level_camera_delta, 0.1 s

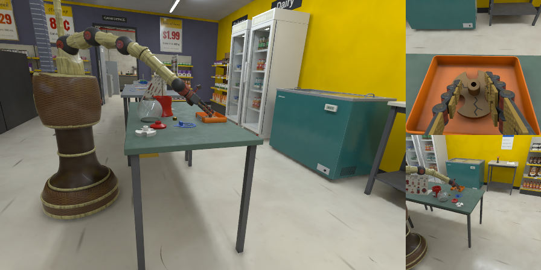R 51 256 1364, 72 62 31, 39 0 -92, 41. Base. Camera 1050, 1 29 96, 100 -4 0

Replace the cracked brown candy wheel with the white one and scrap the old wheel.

R497487499
